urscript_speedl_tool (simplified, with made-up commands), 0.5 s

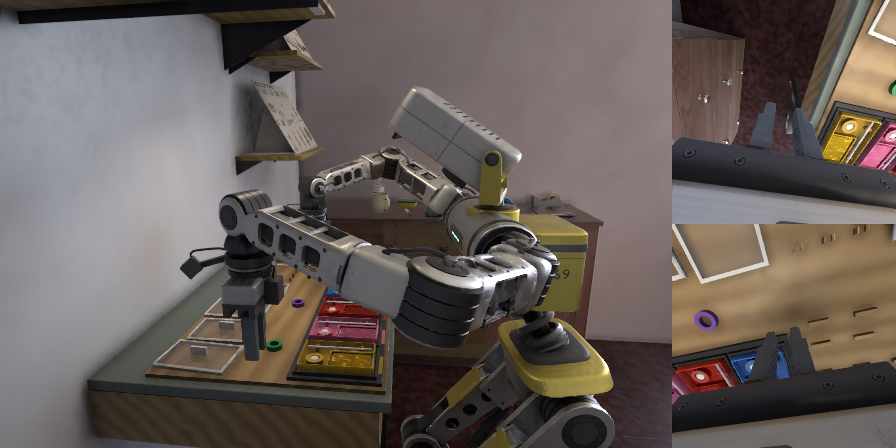R -65 389 1163, 1 100 -1, 16 1 99, 17. L -129 337 599, 0 100 0, 15 0 99, 22. Base. Camera 479, 0 24 97, 100 2 0

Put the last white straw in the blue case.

right: speedl(in_tool([0.158, 0.184, 0.005, 0.00, 0.00, 0.00]), a=5)
right: rq_move(216)
left: speedl(in_tool([0.000, 0.000, 0.000, 0.00, 0.00, 0.00]), a=5)
left: rq_move(204)
set_base([0.000, 0.000, 0.000])
